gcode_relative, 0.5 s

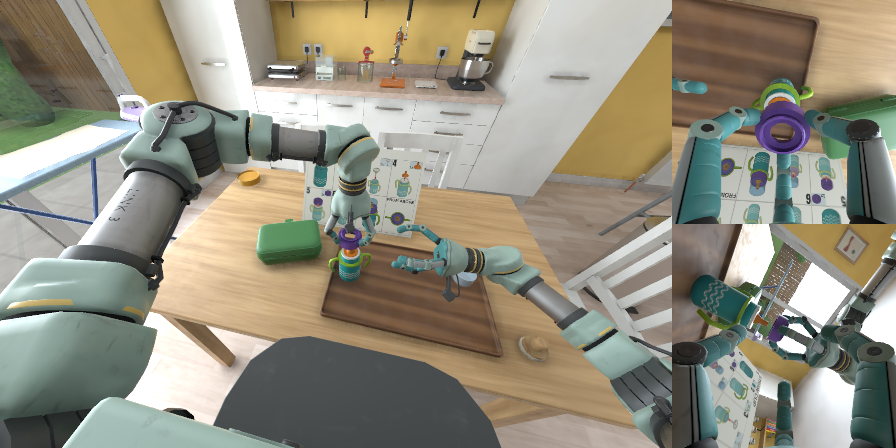R 494 -68 173, -3 100 0, 0 0 100, 93, tips 0 -55 146, 47 27 147, -47 27 147. L 514 66 181, 0 0 -100, -60 80 0, 56, tips 0 34 146, 32 -19 146, -31 -18 146. Base. Camera 107 16 610, 71 15 -69, 21 -98 0

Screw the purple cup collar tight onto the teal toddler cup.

T1 G91 G1 X0.0 Y0.0 Z0.0 A0.0 B0.0 C0.0 S93.2
T2 G91 G1 X0.2 Y-2.8 Z-37.9 A0.1 B0.1 C1.4 S42.1
T2 M100 (thumb) 0.0 14.5 6.4
T2 M100 (index) 18.1 -10.0 9.1
T2 M100 (middle) -18.0 -10.3 9.2
